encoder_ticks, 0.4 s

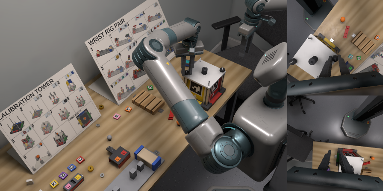R joints 136 68 -106 133 120 -98 58, 382 -340 257, 0 1 -100, -11 99 1, 34. L joints 116 -2 -108 87 117 -74 48, 544 -130 160, 0 0 -100, 54 84 0, 25. Torso joints 606. Base. Camera -248 848 1275, 53 -46 -71, -68 -73 -3
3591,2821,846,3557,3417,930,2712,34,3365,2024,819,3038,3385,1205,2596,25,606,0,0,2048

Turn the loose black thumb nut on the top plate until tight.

3592,2820,846,3557,3417,930,2713,34,3303,2041,902,3039,3309,1130,1944,13,607,0,0,2048
